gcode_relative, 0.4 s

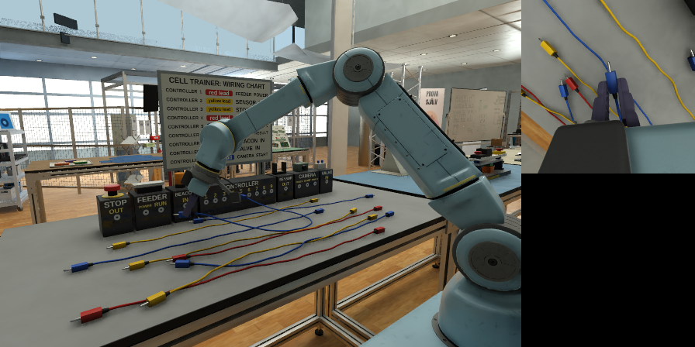R 558 375 86, 23 39 -89, 85 -52 -1, 12. Base. Camera -112 616 293, 81 -56 -17, -57 -82 -1

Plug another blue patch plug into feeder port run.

G91 G1 X33.5 Y9.2 Z14.8 A0.0 B0.1 C-16.0 S0.0
